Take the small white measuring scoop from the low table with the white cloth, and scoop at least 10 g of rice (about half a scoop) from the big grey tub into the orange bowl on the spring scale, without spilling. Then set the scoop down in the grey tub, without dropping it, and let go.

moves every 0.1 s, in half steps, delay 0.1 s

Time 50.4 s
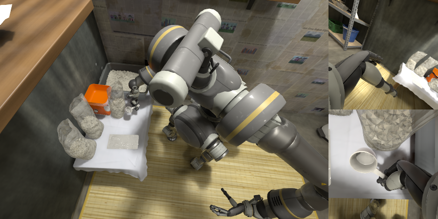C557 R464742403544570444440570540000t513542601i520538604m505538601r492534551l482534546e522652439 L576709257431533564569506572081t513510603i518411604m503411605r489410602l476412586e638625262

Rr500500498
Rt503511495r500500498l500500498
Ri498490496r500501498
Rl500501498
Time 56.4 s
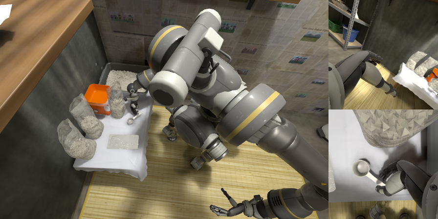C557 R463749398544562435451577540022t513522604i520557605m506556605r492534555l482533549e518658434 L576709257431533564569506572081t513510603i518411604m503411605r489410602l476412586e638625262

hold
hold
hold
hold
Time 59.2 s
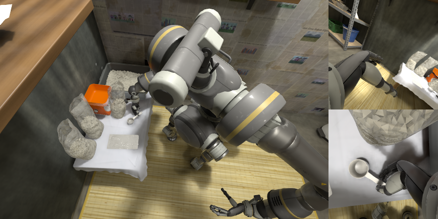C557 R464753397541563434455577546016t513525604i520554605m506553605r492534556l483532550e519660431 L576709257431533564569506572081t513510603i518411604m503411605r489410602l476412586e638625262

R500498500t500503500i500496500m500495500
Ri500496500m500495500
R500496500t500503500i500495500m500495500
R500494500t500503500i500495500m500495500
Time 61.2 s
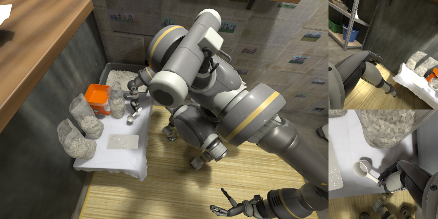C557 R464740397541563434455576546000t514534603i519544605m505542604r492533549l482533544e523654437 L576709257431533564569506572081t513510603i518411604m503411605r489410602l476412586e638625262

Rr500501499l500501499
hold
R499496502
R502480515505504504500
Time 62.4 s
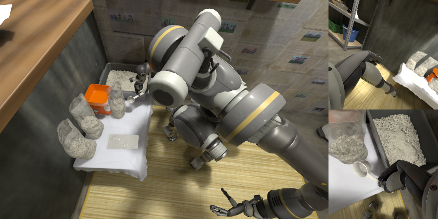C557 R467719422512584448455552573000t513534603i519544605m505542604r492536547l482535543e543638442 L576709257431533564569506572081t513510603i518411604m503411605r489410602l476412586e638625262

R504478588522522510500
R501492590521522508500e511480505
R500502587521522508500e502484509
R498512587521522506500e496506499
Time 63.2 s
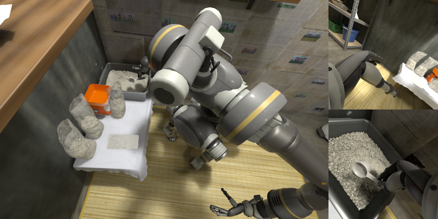C557 R466719461489597476477521595000t513534603i519544605m505542604r492536547l482535543e548636440 L576709257431533564569506572081t513510603i518411604m503411605r489410602l476412586e638625262

R489532580528516504500
R491538576529516502500
R489546574530516503500
R488554565531514501500t502533479
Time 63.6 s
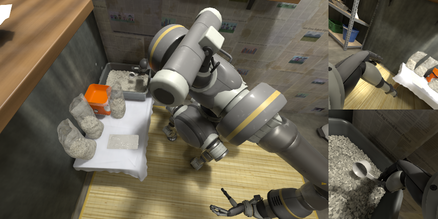C557 R464727479485599498489501599000t513534603i519544605m505542604r492536547l482535543e542646436 L576709257431533564569506572081t513510603i518411604m503411605r489410602l476412586e638625262

R488562555530510498500e442554477
R489568532521506500500
R492570506513504499500
R492558479
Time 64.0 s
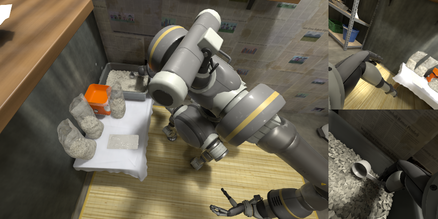C557 R462741489485598516496483598000t513534603i519544605m505542605r492536547l482535543e531657431 L576709257431533564569506572081t513510603i518411604m503411605r489410602l476412586e638625262

R493542460
R492524448 L500500500
R490510439
R491504437e514508481
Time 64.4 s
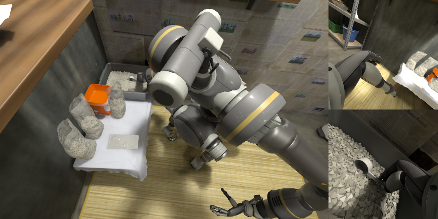C557 R460748480486597518496481598000t513534603i519544605m505542605r492536547l482535543e527664424 L576709257431533564569506572081t513510603i518411604m503411605r489410602l476412586e638625262

R490502439498500499500e511498497
R492502440496500501500e509494505
R490500439494500500500e505492510
R492500441487500501500e506492508
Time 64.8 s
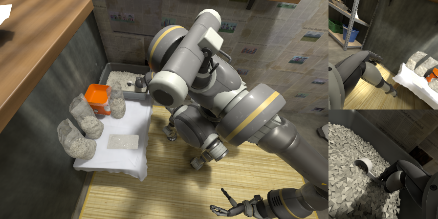C557 R458749467485598516497483599000t513534603i519544605m505542605r492536547l482535543e529664422 L576709257431533564569506572081t513510603i518411604m503411605r489410602l476412586e638625262

R492500448479500502500
R496500462470500504500
R496498478465498505500
R497498489463498506500
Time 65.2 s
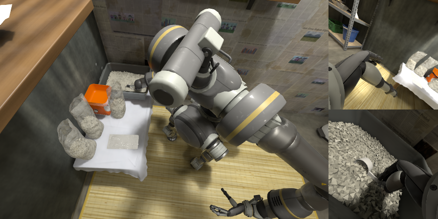C557 R457748456483599500497500600000t513534603i519544605m505542605r492536547l482535543e531663424 L576709257431533564569506572081t513510603i518411604m503411605r489410602l476412586e638625262

R497500489461500505500
R498500491462500504500t501533480
R498500493462498504500
R500500492461498505500
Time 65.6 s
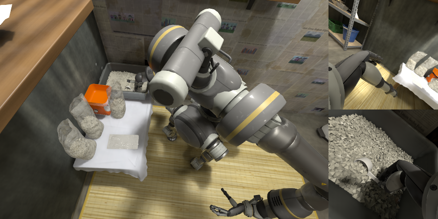C557 R456748453479594472496527596000t512534603i519544605m505542605r492536547l482535543e532658430 L576709257431533564569506572081t513510603i518411604m503411605r489410602l476412586e638625262

R500500492463500506500
R499494489463500504500
R498484487463500504500e488466536
R499462489463500506500
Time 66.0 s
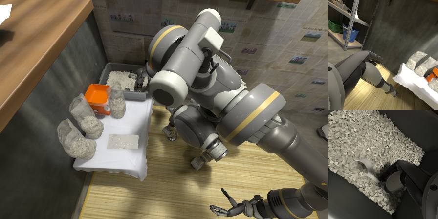C557 R456747450476582448494552585000t512533603i519543604m505542605r492536547l482535543e530652437 L576709257431533564569506572081t513510603i518411604m503411605r489410602l476412586e638625262

R500442494463500506500
R499426502463500506500
R498418508465500505500
R501424511470500504500
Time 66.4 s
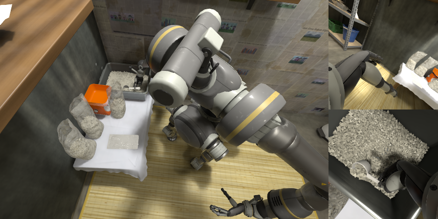C557 R456733449473565429492572569000t512533603i519543604m505542605r492536547l482535543e531643444 L576709257431533564569506572081t513510603i518411604m503411605r489410602l476412586e638625262

R501434511476500504500
R502452509482500503500
R501468504489500503500
R501484502494500500500
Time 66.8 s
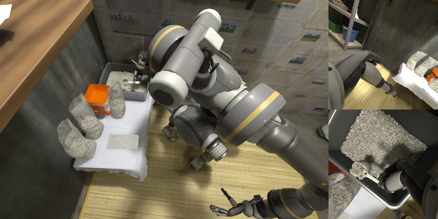C557 R456720451472552419490582557000t512533603i519543604m505542605r492536547l482535543e534637446 L576709257431533564569506572081t513510603i518411604m503411605r489410602l476412586e638625262

hold
hold
hold
hold
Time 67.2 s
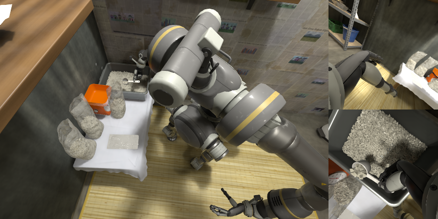C557 R456719451472551419490583555000t512533603i519543604m505542605r492536547l482535543e534637447 L576709257431533564569506572081t513510603i518411604m503411605r489410602l476412586e638625262

hold
hold
hold
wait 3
R479496494498498499500
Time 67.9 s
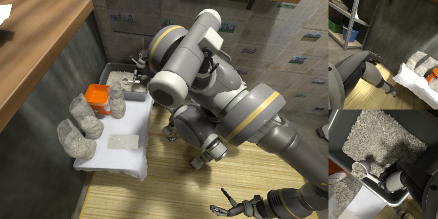C557 R456719451472551419490583555000t512533603i519543604m505542605r492536547l482535543e534637446 L576709257431533564569506572081t513510603i518411604m503411605r489410602l476412586e638625262

R453490489497494497500
R428482483495488494500
R414474480493486494500
R408466480493488494500
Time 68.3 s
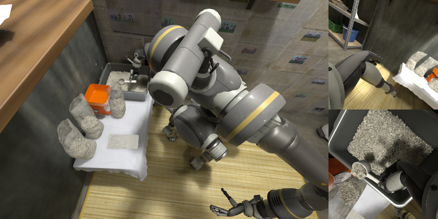C557 R448717449477550416490584553000t512533603i519543604m505542605r492536547l482535543e526637449 L576709257431533564569506572081t513510603i518411604m503411605r489410602l476412586e638625262

R409460482493490494500t502534479i496482490
R415448486493492496500
R422440490493494496500
R431432488493494496500
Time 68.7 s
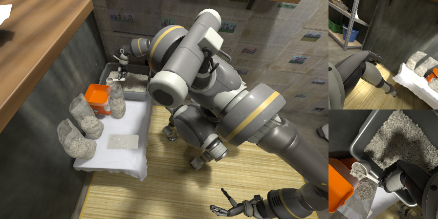C557 R429708445485546412489587547000t512533603i519543604m505542605r492536547l482535543e508636452 L576709257431533564569506572081t513510603i518411604m503411605r489410602l476412586e638625262

R437428480493490496500i496483491
R448428464493486496500
R458434450495482494500
R471446442504480493500
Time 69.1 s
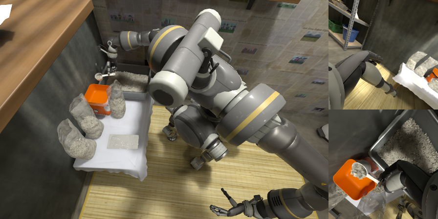C557 R415693440493542409489590542000t512533603i519543605m505542605r492536547l482535543e496630453 L576709257431533564569506572081t513510603i518411604m503411605r489410602l476412586e638625262

R481456443517480490500i496482490
R489468457527486491500
R494478471533492493500
R495486482535496493500i495483491
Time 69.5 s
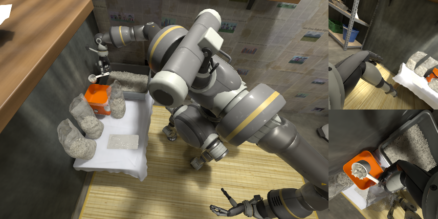C557 R411683429508551415489586550000t512533603i520543605m505542605r492536547l482535543e489622455 L576709257431533564569506572081t513510603i518411604m503411605r489410602l476412586e638625262

R496492486537498494500
R499496489537498496500
R499496489537500496500t503534479i495485492m498481487
R498496487538500496500
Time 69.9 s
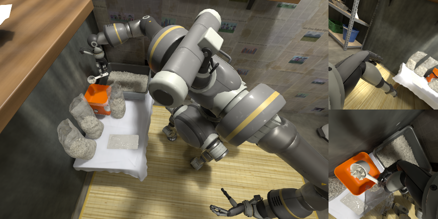C557 R411682426512572432490570571000t512533603i520543605m505542605r492536547l482535543e484615455 L576709257431533564569506572081t513510603i518411604m503411605r489410602l476412586e638625262

R498498487538500496500
R499500487537500496500
R500502485537500494500
R499502483539500495500
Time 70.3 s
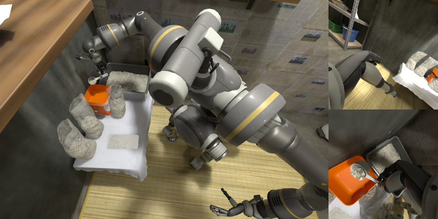C557 R410682424514588454492547588000t512533603i520543605m505542605r492536547l482535543e477610454 L576709257431533564569506572081t513510603i518411604m503411605r489410602l476412586e638625262

R498502485538500496500
R499502483537500496500
R499504483537500496500
R497502480538500496500
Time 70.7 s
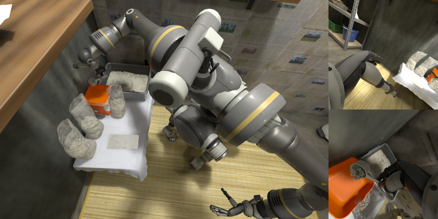C557 R410683422517597480494521597000t512533603i520543605m505542605r492536547l482535543e465605449 L576709257431533564569506572081t513510603i518411604m503411605r489410602l476412586e638625262

R498502479538500496500
R498502479537500494500
R498502479537500494500
R498502479537500496500
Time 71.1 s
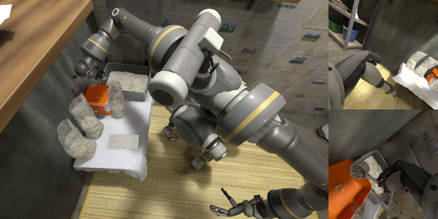C557 R410684418520598508494493600000t512533603i520543605m505542605r492536547l482535543e451601438 L576709257431533564569506572081t513510603i518411604m503411605r489410602l476412586e638625262

R496504478537500496500
R498504479537500496500
R498504477537500496500
R497504480534500497500
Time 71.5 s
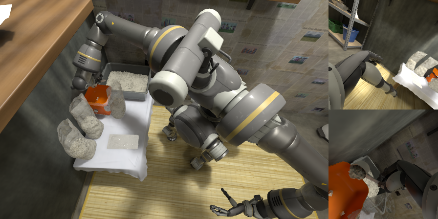C557 R410684414523591534493467594000t512533603i520543605m505542605r492536547l482535543e438599422 L576709257431533564569506572081t513510603i518411604m503411605r489410602l476412586e638625262

R499506483528500498500
R499504487520500497500t504534479i495484491m498481486
R500502494513500498500e486504463
R499500498
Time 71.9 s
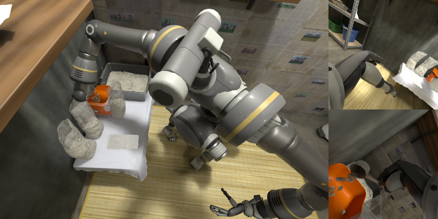C557 R409685411524582552492448585000t512533603i520543605m505542605r492536547l482535543e431601409 L576709257431533564569506572081t513510603i518411604m503411605r489410602l476412586e638625262

hold
hold
hold
R500500500
